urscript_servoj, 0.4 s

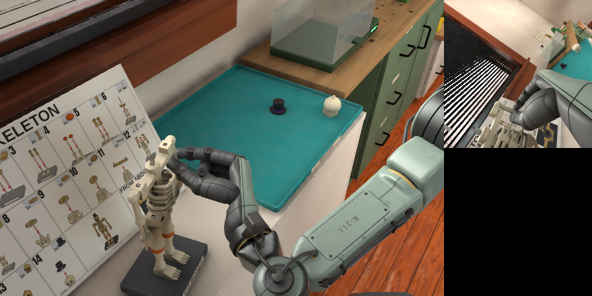R joints -63 10 63 -94 -99 -162, 500 266 218, 99 6 10, 5 -100 5, 0, tips 20 44 149, 22 68 150, 8 53 80, -13 50 70. Torso joints 748. Camera 165 718 694, 38 -68 -63, -87 -49 0
servoj([-1.1047, 0.1682, 1.0927, -1.6417, -1.7231, -2.8251])
rq_move(255)
set_thumb([0.020, 0.044, 0.149])
set_index([0.022, 0.068, 0.150])
set_middle([0.008, 0.053, 0.080])
set_ring([-0.013, 0.050, 0.070])
set_torso([0.748])

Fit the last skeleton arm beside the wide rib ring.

servoj([-1.1035, 0.1640, 1.0977, -1.6418, -1.7215, -2.8263])
set_thumb([0.020, 0.043, 0.149])
set_index([0.022, 0.069, 0.150])
set_middle([0.008, 0.053, 0.079])
set_ring([-0.013, 0.050, 0.071])
